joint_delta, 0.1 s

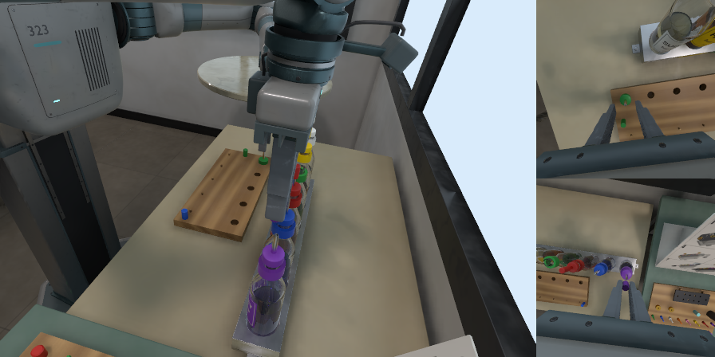R joints 112 30 -102 85 -71 91 -135, 659 -170 314, -1 0 -100, 15 -99 0, 15. L joints 93 66 -106 130 83 -79 73, 446 336 94, 0 0 -100, 15 -99 0, 45. Torso joints 703. Base. Camera 735 -447 559, -26 77 -59, 92 38 9

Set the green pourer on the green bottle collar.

R495497496493493495495485 B500500500
